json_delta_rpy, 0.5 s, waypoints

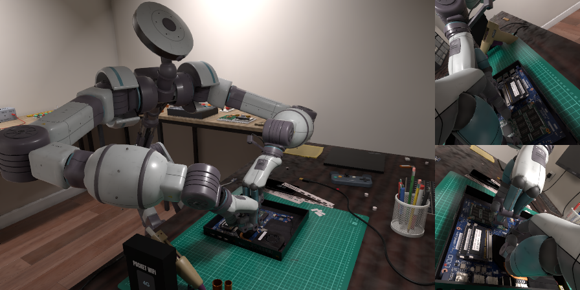R 741 -125 760, 1 12 -99, 5 99 12, 0, tips 44 96 117, 40 136 150, 8 50 80. L 676 -16 781, 0 -2 -100, -33 94 -2, 22, tips 25 -28 154, 25 -86 155, 9 -56 79. Base. Camera 1281 -628 1273, -75 59 -31, 62 78 -3

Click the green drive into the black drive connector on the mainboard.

{"right": {"position": {"x": -1.0, "y": -2.6, "z": -16.1}, "rotation": {"roll": -3.8, "pitch": 0.0, "yaw": 0.5}, "thumb": {"thumb_x": -0.3, "thumb_y": 0.4, "thumb_z": 0.1}, "index": {"index_x": -0.1, "index_y": -18.8, "index_z": 5.0}, "middle": {"middle_x": 0.0, "middle_y": 0.0, "middle_z": 0.1}}, "left": {"position": {"x": -2.8, "y": -1.5, "z": -2.0}, "rotation": {"roll": 0.1, "pitch": -0.3, "yaw": 0.4}, "grip": 0.06, "thumb": {"thumb_x": -0.4, "thumb_y": -29.4, "thumb_z": -8.4}, "index": {"index_x": 2.3, "index_y": 27.4, "index_z": -9.2}, "middle": {"middle_x": -0.2, "middle_y": 0.8, "middle_z": 0.6}}, "base": {"forward": 0.0, "left": 0.1, "turn_left": 0.0}}
